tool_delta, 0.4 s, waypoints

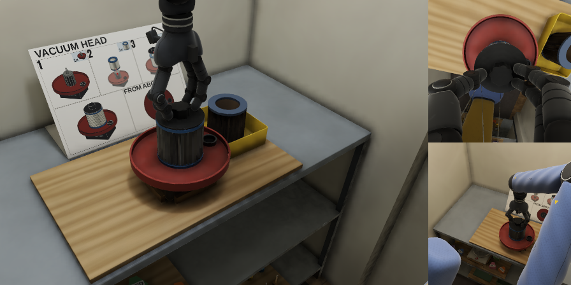R -57 446 739, 1 100 0, 67 -1 74, 48, tips 0 -36 177, 15 34 178, -15 35 178. Base. Camera 679, 3 59 80, 100 -5 0

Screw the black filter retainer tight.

R499501499500500426499t500500500i500499500m500500500 B500500500
